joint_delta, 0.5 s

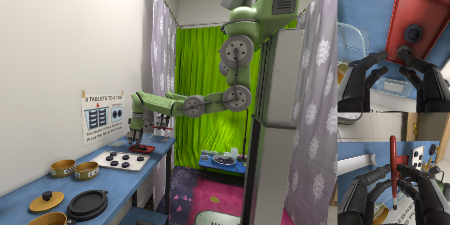R joints 4 -29 81 48 89 -123 -43, 460 -28 101, 0 71 -71, -1 71 71, 6, tips 18 -11 146, 18 12 146, -18 12 146, -18 -11 146. L joints -10 -5 68 36 39 -109 -34, 570 103 35, 15 -12 -98, -17 97 -14, 22, tips 19 18 146, 18 -20 146, -18 -20 147, -18 20 147. Torso joints 694. Base. Camera 155 894 338, 27 -95 -15, -96 -27 3

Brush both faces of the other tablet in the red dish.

R500499501501500499500494t500515492i500476487m500477488r500521490 L497507531481524425488504t500503501i500500500m500500500r500499499 B500500500
